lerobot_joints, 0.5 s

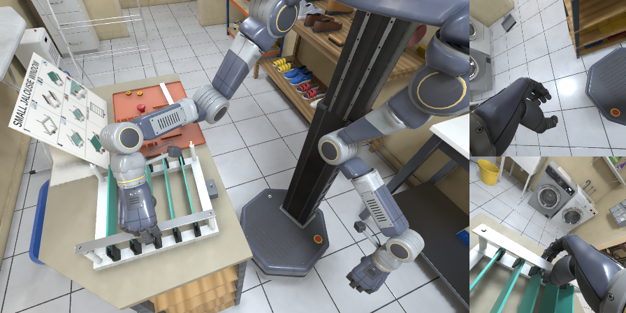R joints 10 45 -24 63 46 -79 -51, 596 -78 983, 2 0 -100, 45 89 1, 17, tips 15 29 124, 24 60 126, 7 62 126, -9 40 59, -20 38 57. L joints 87 -20 -9 85 10 -63 -82, 150 349 706, -42 0 -91, -91 0 42, 38, tips 15 -20 124, 21 -73 125, 4 -74 125, -12 -74 122, -28 -76 110. Torso joints 703. Base. Camera 614 228 1547, -44 -47 -77, -75 67 1
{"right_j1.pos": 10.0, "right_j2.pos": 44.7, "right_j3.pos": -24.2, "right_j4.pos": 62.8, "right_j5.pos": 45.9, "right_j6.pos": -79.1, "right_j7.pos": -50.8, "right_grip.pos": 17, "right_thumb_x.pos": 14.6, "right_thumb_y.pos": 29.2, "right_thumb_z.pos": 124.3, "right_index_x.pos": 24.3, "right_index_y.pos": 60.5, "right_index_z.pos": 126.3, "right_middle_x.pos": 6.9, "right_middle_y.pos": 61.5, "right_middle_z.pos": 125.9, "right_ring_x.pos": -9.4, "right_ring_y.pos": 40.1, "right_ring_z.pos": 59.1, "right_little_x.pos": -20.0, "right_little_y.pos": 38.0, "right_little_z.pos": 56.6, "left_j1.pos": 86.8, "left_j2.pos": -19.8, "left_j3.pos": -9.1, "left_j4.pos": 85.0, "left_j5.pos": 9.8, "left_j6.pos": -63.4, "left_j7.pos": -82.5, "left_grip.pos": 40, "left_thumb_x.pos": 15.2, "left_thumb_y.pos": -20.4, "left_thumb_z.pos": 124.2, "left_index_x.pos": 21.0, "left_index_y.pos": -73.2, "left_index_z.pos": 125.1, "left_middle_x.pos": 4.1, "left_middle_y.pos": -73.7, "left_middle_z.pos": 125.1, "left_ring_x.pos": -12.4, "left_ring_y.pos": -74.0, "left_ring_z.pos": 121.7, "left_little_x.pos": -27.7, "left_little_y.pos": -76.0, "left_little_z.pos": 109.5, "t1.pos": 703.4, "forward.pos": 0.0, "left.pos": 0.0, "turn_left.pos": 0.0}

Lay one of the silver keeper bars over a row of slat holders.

{"right_j1.pos": 9.8, "right_j2.pos": 45.0, "right_j3.pos": -23.9, "right_j4.pos": 61.0, "right_j5.pos": 46.4, "right_j6.pos": -79.0, "right_j7.pos": -50.9, "right_grip.pos": 2, "right_thumb_x.pos": 17.2, "right_thumb_y.pos": 48.3, "right_thumb_z.pos": 118.6, "right_index_x.pos": 22.8, "right_index_y.pos": 51.2, "right_index_z.pos": 123.3, "right_middle_x.pos": 6.2, "right_middle_y.pos": 53.1, "right_middle_z.pos": 122.3, "right_ring_x.pos": -9.6, "right_ring_y.pos": 40.2, "right_ring_z.pos": 58.4, "right_little_x.pos": -19.3, "right_little_y.pos": 38.0, "right_little_z.pos": 57.1, "left_j1.pos": 86.8, "left_j2.pos": -19.8, "left_j3.pos": -9.1, "left_j4.pos": 85.0, "left_j5.pos": 9.8, "left_j6.pos": -63.3, "left_j7.pos": -82.5, "left_grip.pos": 40, "left_thumb_x.pos": 15.3, "left_thumb_y.pos": -20.1, "left_thumb_z.pos": 124.2, "left_index_x.pos": 21.0, "left_index_y.pos": -73.7, "left_index_z.pos": 125.9, "left_middle_x.pos": 4.1, "left_middle_y.pos": -73.6, "left_middle_z.pos": 125.1, "left_ring_x.pos": -12.4, "left_ring_y.pos": -73.8, "left_ring_z.pos": 121.7, "left_little_x.pos": -27.6, "left_little_y.pos": -76.5, "left_little_z.pos": 109.6, "t1.pos": 703.5, "forward.pos": -0.1, "left.pos": 0.0, "turn_left.pos": 0.0}
